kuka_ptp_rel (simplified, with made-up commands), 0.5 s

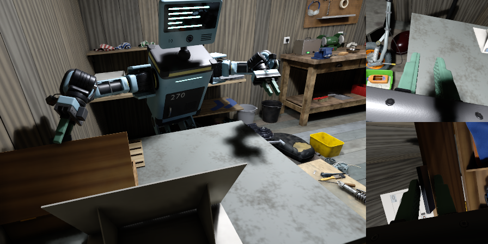R joints 129 76 -78 85 -126 75 118, 595 -651 267, 60 -48 -64, -67 14 -73, 21. L joints 119 48 -72 114 -130 63 53, 632 163 264, 83 -30 -47, -33 -94 1, 22. Torso joints 362. Base. Camera 1261 -553 558, -83 38 -42, 44 89 -7

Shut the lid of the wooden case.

R: PTP_REL {A1 -1.72, A2 5.20, A3 0.44, A4 6.57, A5 1.22, A6 -2.11, A7 2.12}
R: GRIP(18.5)
